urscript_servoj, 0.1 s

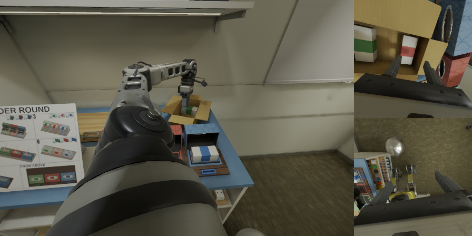R joints 159 43 -122 98 -41 105 -133, 338 -221 428, 0 0 -100, 0 -100 0, 110. L joints 57 89 -58 63 -84 100 -62, 298 630 126, -12 -18 -98, -58 -79 21, 58. Torso joints 365. Base. Head 72 35. Camera 68 84 474, 26 77 -58, 95 -31 0
servoj([2.7780, 0.7530, -2.1268, 1.7083, -0.7235, 1.8306, -2.3194]) # right
rq_move(0) # right
servoj([0.9929, 1.5565, -1.0111, 1.0937, -1.4619, 1.7367, -1.0881]) # left
rq_move(121) # left
set_torso([0.365])
set_base([0.000, 0.000, 0.0000])
set_head([1.2512, 0.6188])

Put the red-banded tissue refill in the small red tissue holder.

servoj([2.7774, 0.7519, -2.1270, 1.7075, -0.7232, 1.8310, -2.3195]) # right
servoj([0.9991, 1.5357, -1.0041, 1.0626, -1.4899, 1.7498, -1.1142]) # left
set_base([0.000, 0.000, -0.0002])
